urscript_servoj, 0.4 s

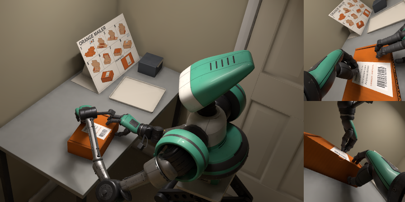R joints 24 26 -62 124 -52 -67 71, 475 9 856, 74 8 -67, 67 5 74, 53, tips 15 13 124, 24 80 126, 6 81 125, -10 40 66, -21 39 60. L joints 51 31 -32 104 56 -74 -6, 566 80 888, 9 -11 -99, -68 72 -14, 3, tips 17 -39 124, 21 -57 126, 4 -57 125, -12 -57 122, -28 -60 109. Torso joints 193. Base. Camera -230 1159 2158, 32 -70 -64, -86 -50 12
servoj([0.4272, 0.4476, -1.0819, 2.1725, -0.9025, -1.1754, 1.2330]) # right
rq_move(115) # right
set_thumb([0.015, 0.013, 0.124]) # right
set_index([0.024, 0.080, 0.126]) # right
set_middle([0.006, 0.081, 0.125]) # right
set_ring([-0.010, 0.040, 0.066]) # right
set_little([-0.021, 0.039, 0.060]) # right
servoj([0.8821, 0.5478, -0.5544, 1.8100, 0.9835, -1.2859, -0.1087]) # left
rq_move(246) # left
set_thumb([0.017, -0.039, 0.124]) # left
set_index([0.021, -0.057, 0.126]) # left
set_middle([0.004, -0.057, 0.125]) # left
set_ring([-0.012, -0.057, 0.122]) # left
set_little([-0.028, -0.060, 0.109]) # left
set_torso([0.193])
set_base([0.000, 0.000, 0.0000])

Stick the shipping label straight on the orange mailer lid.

servoj([0.4290, 0.4425, -1.0805, 2.1539, -0.8666, -1.1739, 1.2241]) # right
rq_move(155) # right
set_thumb([0.015, 0.011, 0.124]) # right
set_index([0.024, 0.082, 0.125]) # right
set_middle([0.007, 0.062, 0.120]) # right
servoj([0.8892, 0.5430, -0.5551, 1.7874, 0.9874, -1.2797, -0.1242]) # left
rq_move(222) # left
set_thumb([0.011, -0.030, 0.125]) # left
set_index([0.021, -0.060, 0.126]) # left
set_middle([0.004, -0.060, 0.125]) # left
set_ring([-0.012, -0.060, 0.122]) # left
set_little([-0.028, -0.063, 0.109]) # left
set_torso([0.192])
set_base([0.000, 0.000, -0.0001])
